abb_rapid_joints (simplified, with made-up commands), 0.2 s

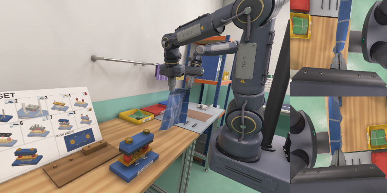R joints -20 9 6 103 -4 69 -63, 374 -75 305, 0 30 -95, 100 -1 0, 1. L joints 5 4 19 103 -5 74 -76, 377 158 304, 1 -29 -96, -100 0 -1, 2. Torso joints 512. Base. Camera 45 832 406, 58 -79 -20, -79 -60 9
T_ROB_R: MoveAbsJ [-19.6,9.1,5.6,102.6,-3.6,69.3,-63.0], v10, fine, tool0;
T_ROB_R: g_MoveTo 1.4;
T_ROB_L: MoveAbsJ [5.3,4.2,18.7,103.0,-5.0,73.5,-75.5], v10, fine, tool0;
T_ROB_L: g_MoveTo 2.1;
Set_torso [512.5];
Set_base [0.0,0.0,0.0];

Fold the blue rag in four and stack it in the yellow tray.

T_ROB_R: MoveAbsJ [-19.3,7.4,5.6,104.4,-3.5,69.3,-63.6], v60, fine, tool0;
T_ROB_R: g_MoveTo 0.0;
T_ROB_L: MoveAbsJ [4.9,2.7,19.0,105.2,-4.1,73.0,-74.4], v80, fine, tool0;
T_ROB_L: g_MoveTo 0.0;
Set_base [0.0,-0.1,0.0];
